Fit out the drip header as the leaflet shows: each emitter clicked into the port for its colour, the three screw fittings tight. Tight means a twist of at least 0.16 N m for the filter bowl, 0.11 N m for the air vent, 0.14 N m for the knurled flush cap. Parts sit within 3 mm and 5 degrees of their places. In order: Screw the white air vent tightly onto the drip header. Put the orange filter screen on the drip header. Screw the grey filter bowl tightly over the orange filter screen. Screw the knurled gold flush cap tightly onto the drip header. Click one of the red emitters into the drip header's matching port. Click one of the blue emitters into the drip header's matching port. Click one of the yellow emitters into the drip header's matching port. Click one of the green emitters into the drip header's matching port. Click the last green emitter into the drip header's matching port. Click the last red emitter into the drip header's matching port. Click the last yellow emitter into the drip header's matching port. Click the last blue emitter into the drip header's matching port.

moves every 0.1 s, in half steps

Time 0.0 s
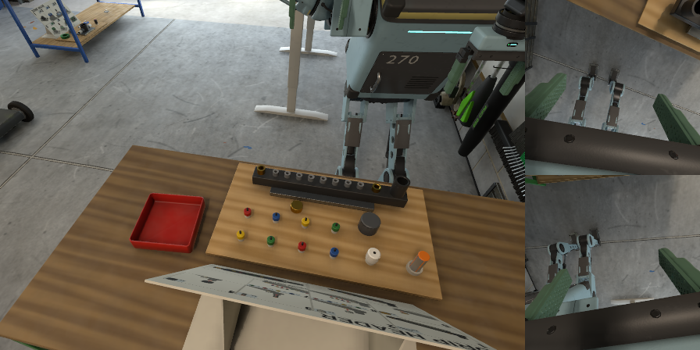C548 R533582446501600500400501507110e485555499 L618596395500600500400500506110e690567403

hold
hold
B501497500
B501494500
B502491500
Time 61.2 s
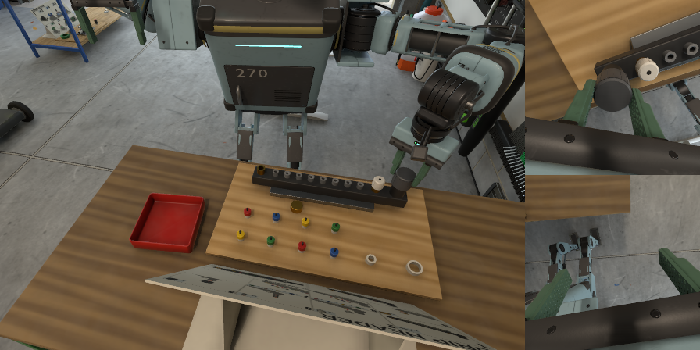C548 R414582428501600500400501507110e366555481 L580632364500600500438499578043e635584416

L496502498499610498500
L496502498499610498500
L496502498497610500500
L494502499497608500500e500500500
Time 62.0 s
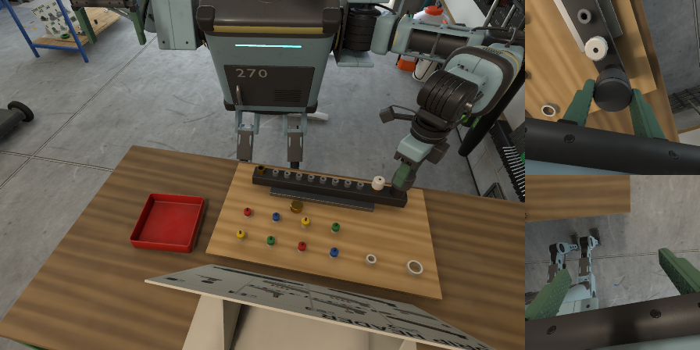C548 R414582427501600500400500507110e366555481 L580632364500600500579500561051e635585416

hold
L500498500500504500500
L500500500500492500500e501494502
L500500500500454500500e502494503
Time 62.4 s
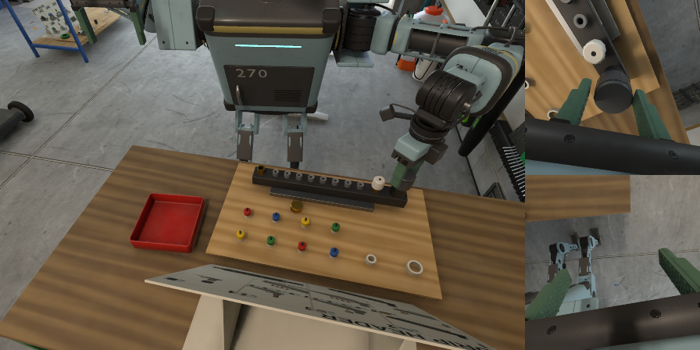C548 R414582427501600500400501507110e366555481 L579632364500600500578500563053e635585416

L500500500500414500500
L500500500500394500500
L500500500500390500500e501494502
L500500500500392500500
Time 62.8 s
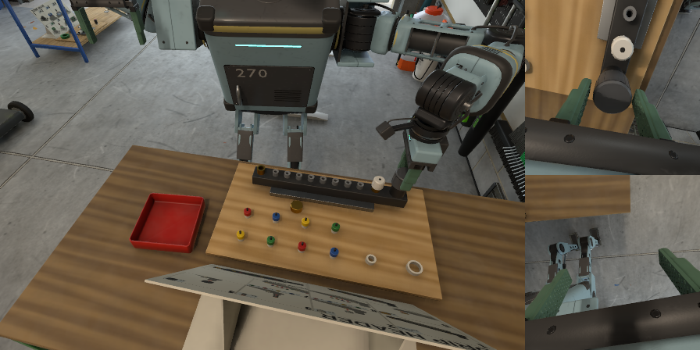C548 R414582427501600500400500507110e366555481 L580632364500600500510500599053e635584416

L500500500500392503500
L500500500500390503500e502498503
L500500500500392500500
L500500500500392500500
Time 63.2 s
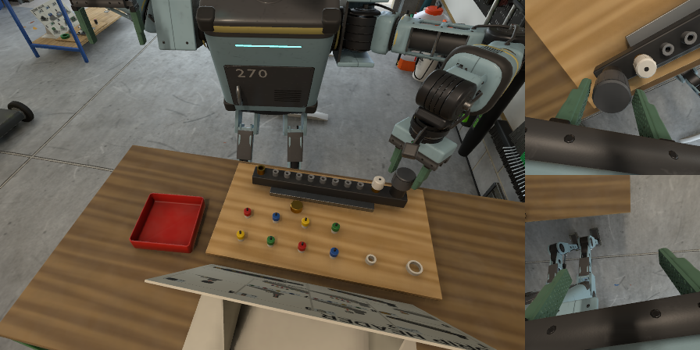C548 R414582427501600500400501507110e366555481 L579632364500600499434500575053e635584416

L500500500501392502500e501496502
L500500500501392502500
L500500500500390500500
L500500500500390500500e500496500
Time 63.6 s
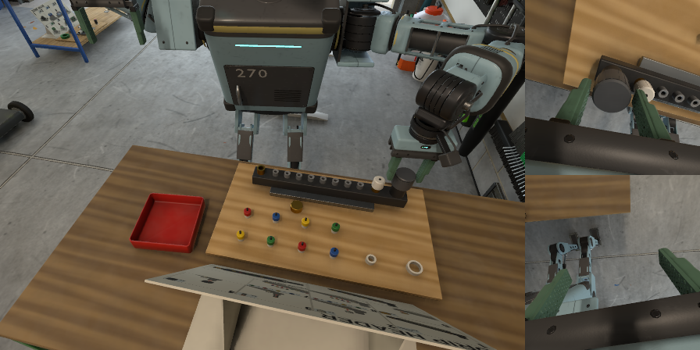C548 R414582427501600500400501507110e366555481 L580632364500600500400500502053e635583416

L500500500500392500500
L500500500501392502500
L500500500501390502500e501496502
L500500500500390500500
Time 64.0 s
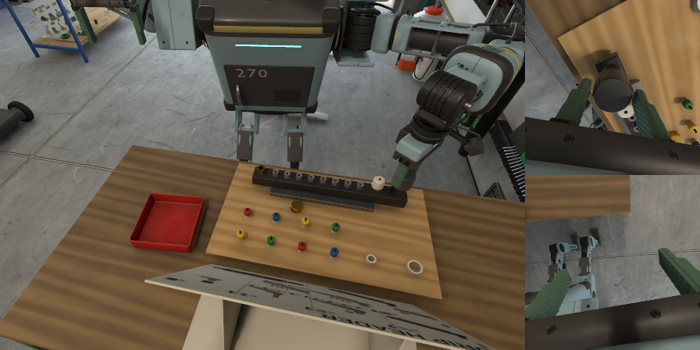C548 R414582427501600500400501507110e366555481 L580632364500600500431500428053e635583416

L500500500500392500500
L500500500500392500500e500494500
L502498499500392500500
L500500500498392501500
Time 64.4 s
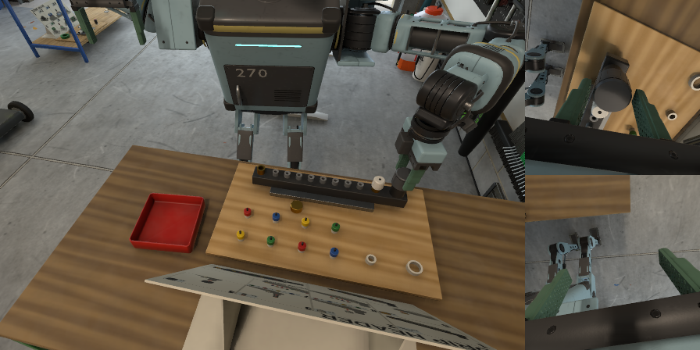C548 R414582427501600500400501507110e366555481 L580632364500600500505500400053e635582416

L500502500498398501500
L500500500500436500500
hold
hold
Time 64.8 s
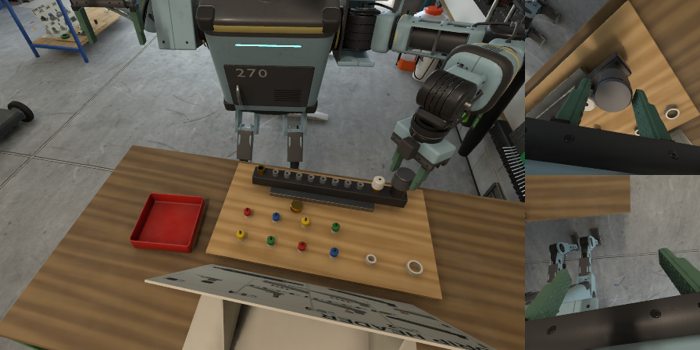C548 R414582427501600500400501507110e366555481 L580632364500600500543500410053e635582416

L500500500500500500460
L500500500500500500460
L500500500500500500460
L500500500500502500490
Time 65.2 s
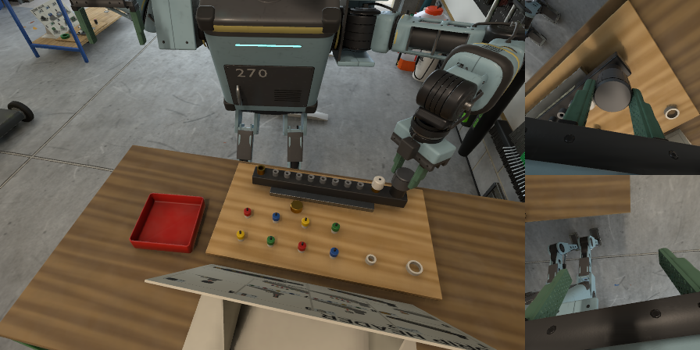C548 R414582427501600500400501507110e366555481 L580632363500600500543500410043e635582416

L500500500500502500490
L500500500500500500490
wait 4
L500500500500544500500e500494500
L500500500500590500500
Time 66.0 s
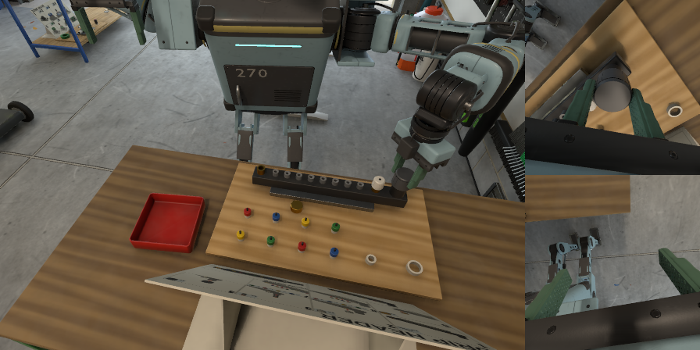C548 R414582427501600500400501507110e366555481 L580632363500600500530500405043e635582416

L500502500500606500500
L500502500500606500500
L500502500499606498500e500498500
L500502500499608498500
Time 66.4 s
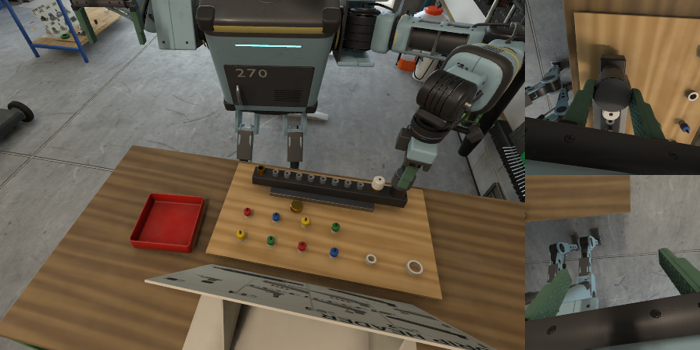C548 R414582428501600500400501507110e366555481 L580632364500600500452500412043e635582416

L499502498500608500500
L499502498500608500500
L499502498499608498500e499498498
L499502498500606500500
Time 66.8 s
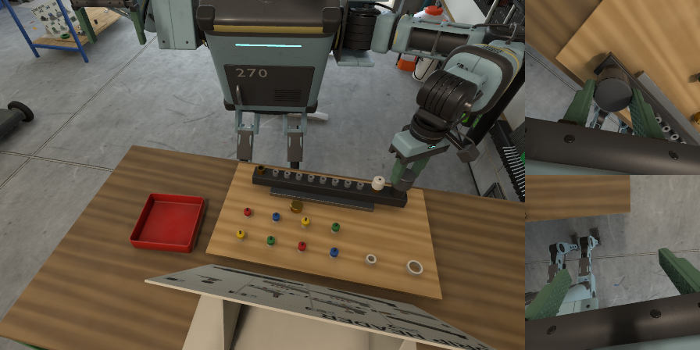C548 R414582428501600500400500507110e366555481 L580632364500600500403500474043e635583416

L499502498500606500500
L499502498499608498500
L499502498499608498500e498500497
L498502497499608498500
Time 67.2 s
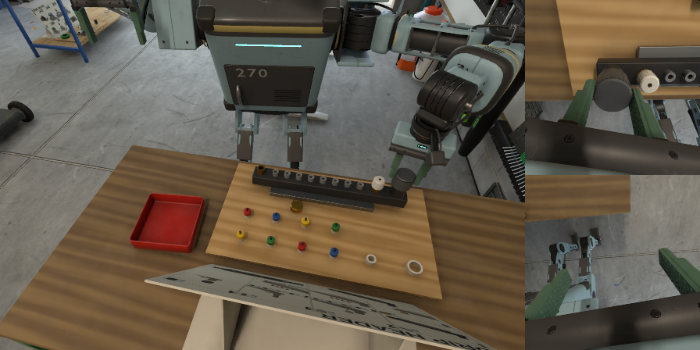C548 R414582428501600500400501507110e366555481 L580632364500600500415499552043e635584416

L496502498499606498500
L496502498499608498500e498498497
L496502498499608498500
L496502498497608500500
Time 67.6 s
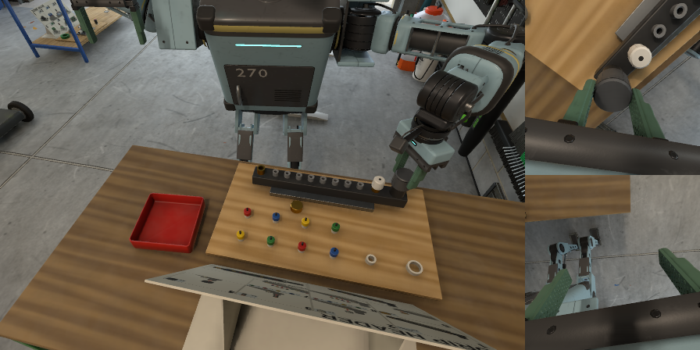C548 R414582428500600500400500507110e366555481 L580632364500600501479499598043e635584416

L497502500498608501500
L496502501498602501500
L496502501498578501500e501498502
L496500501498550501500
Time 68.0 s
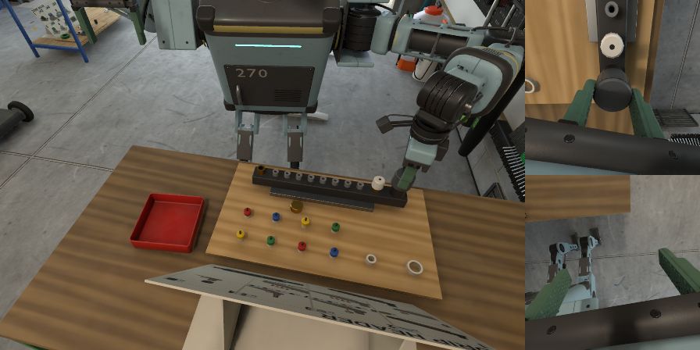C548 R414582427501600501400501507110e366555481 L580632363500600500549500587043e635584416

L496500501498538501500
L496500501498536501500
L496500501498536501500
L496500501498540501500
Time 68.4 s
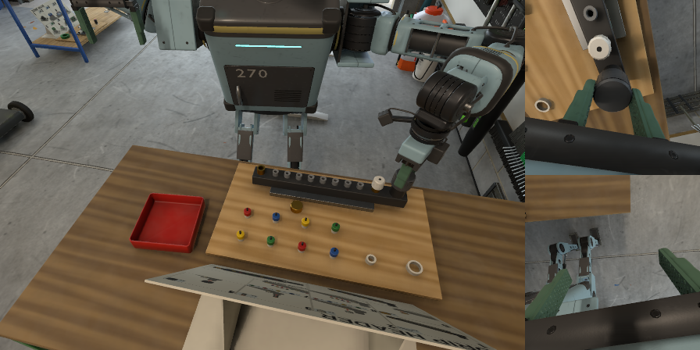C548 R414582427501600500400501507110e366555481 L580632363500600500571500570043e635585416

L496502501498566501500
L496502501500588500500e500496500
L497502502500580500500
L497500502500560500500
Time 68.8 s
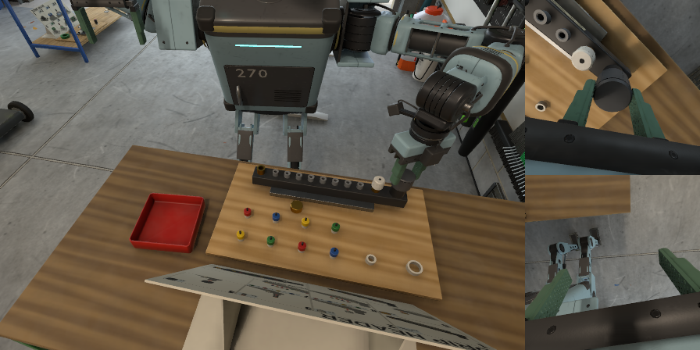C548 R414582427500600500400500507110e366555481 L580633363500600500597500523043e635584416

L497500502500550500500
L497500502500550500500
L497500502500550500500
L498500501500548500500
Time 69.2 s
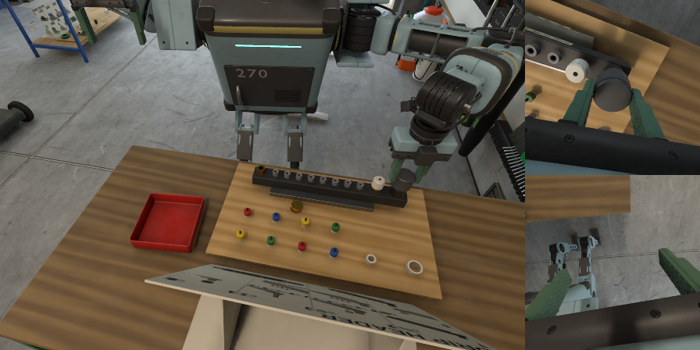C548 R414582427501600500400500507110e366555481 L580633363500600500599500486043e635585416

L498500501500548500500
L498500501500546500500
L498500501500536500500
L500500500500490500500
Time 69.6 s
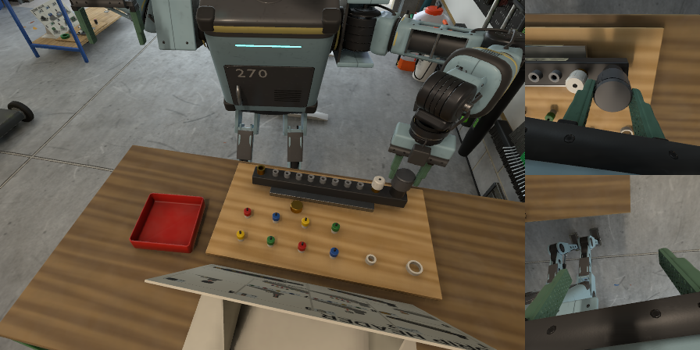C548 R414582427501600500400501507110e366555481 L580633363500600500590500456043e635586416

hold
hold
hold
hold
L500500500500518500500
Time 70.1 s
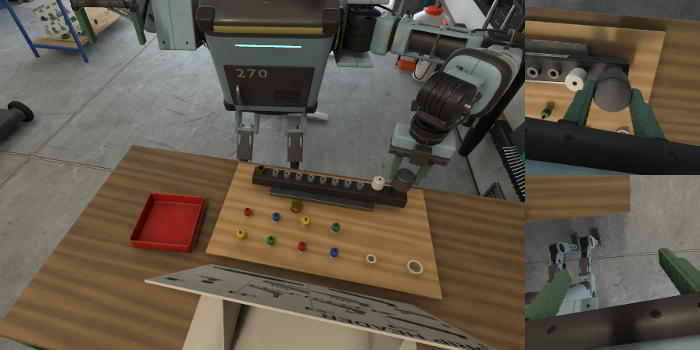C548 R414582427501600500400501507110e366555481 L580633363500600500593500464043e635586416

L500500500500540500500
L500500500500550500500
L500500500500548500500
L500500500500532500500
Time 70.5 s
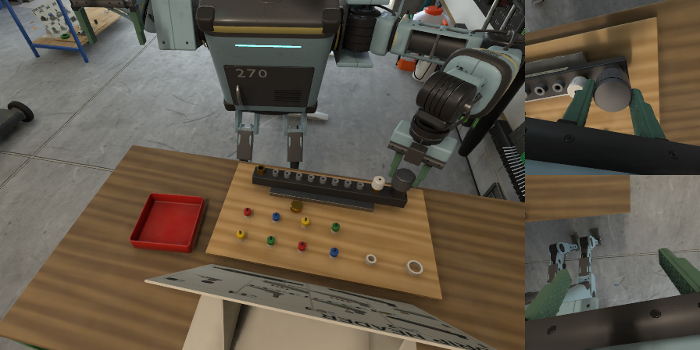C548 R414582427501600500400501507110e366555481 L580633363500600500578500437044e635587415

hold
hold
L500500500500502500514
L500500500500502500510
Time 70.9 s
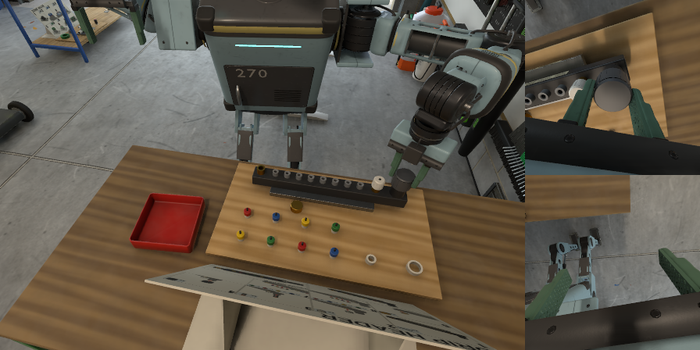C548 R414582427501600500400501507110e366555481 L580633363500600500574500433043e635587415

hold
hold
L500498500
L500484500e501488502
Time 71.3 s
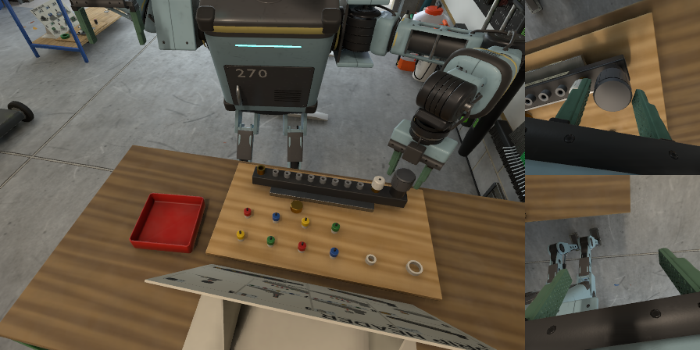C548 R414582427501600500400501507110e366555481 L580632363500600500574500433053e635587415

L497468500500498500500
L484466500500488500500
L466474499500472500500
L446492496500446500500
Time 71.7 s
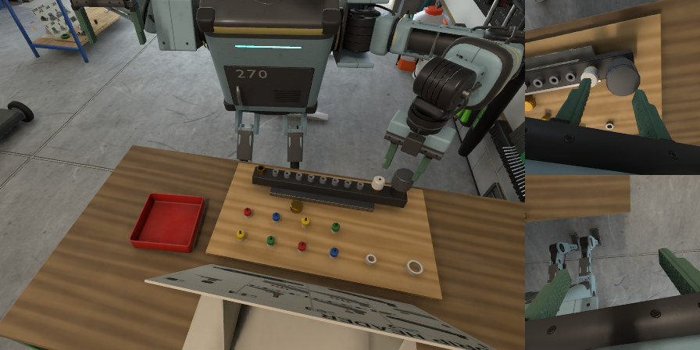C548 R414582428501600500400501507110e366555481 L575626363500600499584500445053e633584413

L435506495500420500497
L436514497500408500507e465494462
L442516497501404502500e466492466
L446518496501400502500e468496469
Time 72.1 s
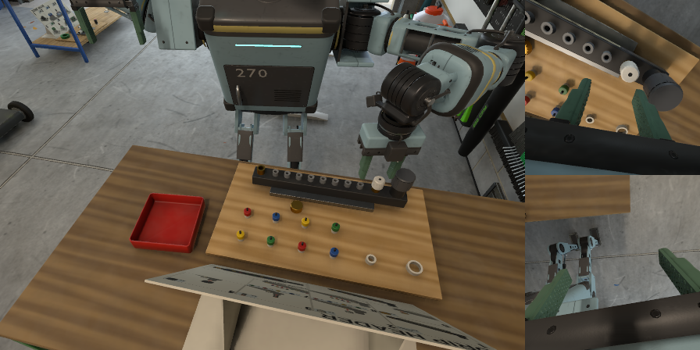C548 R414582428500600500400500507110e366555481 L561629362500600500599500512051e626582405

L451520495500400500500e469502471
L454518496498402501500e469500473
L455518497498402501500e472498477
L455520497500402500500e467498475
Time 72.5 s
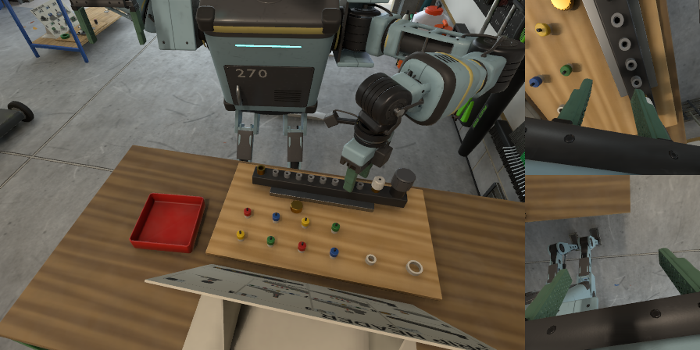C548 R414582427500600500400500507110e366555481 L551633361500600500565500576050e619582399

L455520497501402502500e469502476
L455520497500400503500e467502477
L456520499500400500500
L455522497500402500500
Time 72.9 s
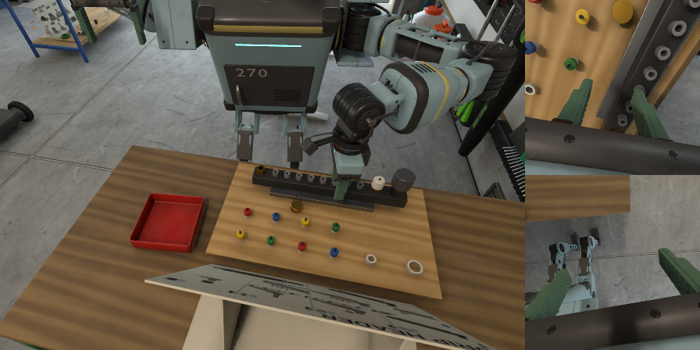C548 R414582428500600500400500507110e366555481 L541638361500600500496500600050e611583393

L454524496500402500500
L452524497500400503500e460504478
L448526498500402503500e458500479
L444532496500402500500
